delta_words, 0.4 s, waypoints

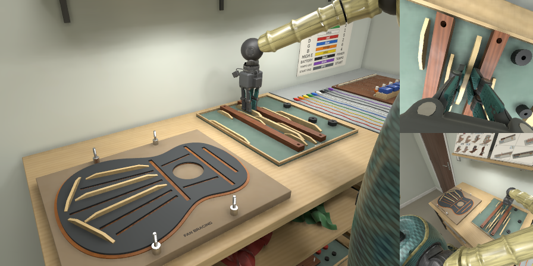R 195 465 1175, 0 100 0, 84 0 54, 16. Base. Camera 501, -1 45 90, 100 2 0

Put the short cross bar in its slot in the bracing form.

R down 6 tipaway 0 B500500500
